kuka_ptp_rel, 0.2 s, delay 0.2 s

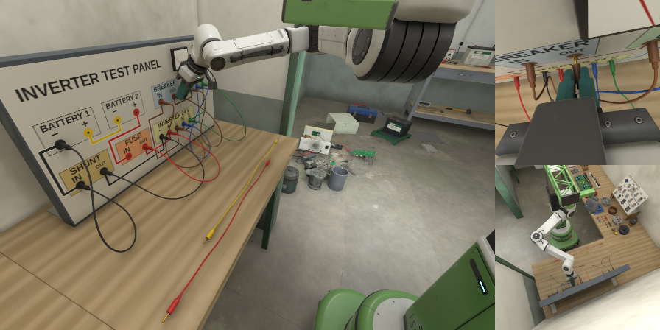R joints 69 88 -101 111 57 -56 53, 931 -181 247, 57 0 -82, 0 -100 0, 10. Torso joints 530. Base. Camera 388 475 518, 31 -76 -57, -91 -41 5

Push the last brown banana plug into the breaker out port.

PTP_REL {A1 -0.65, A2 -0.55, A3 0.10, A4 -0.96, A5 -1.16, A6 0.16, A7 0.53}
GRIP(0.5)
SET_base({forward -0.4, left 0.0, turn_left -0.02})
